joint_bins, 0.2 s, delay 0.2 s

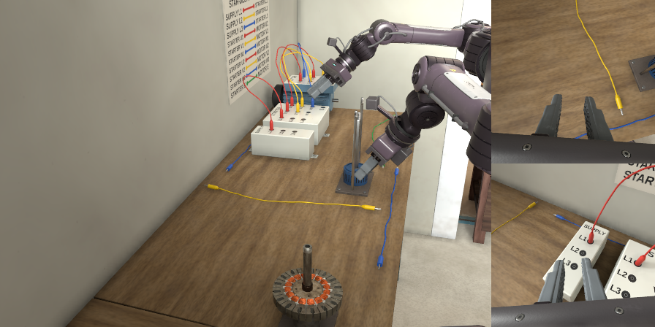R joints 101 113 -95 112 -45 9 -103, 479 -499 207, 77 17 -61, 25 -97 5, 21. L joints 97 37 -87 131 -73 -20 -36, 423 5 172, 46 -34 -82, -62 -79 -2, 27. Torso joints 691. Base. Camera 664 982 667, 3 -90 -43, -100 -1 -5

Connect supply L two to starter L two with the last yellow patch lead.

127 126 127 127 128 127 128 48 147 104 115 113 122 148 155 63 128 128 128 128
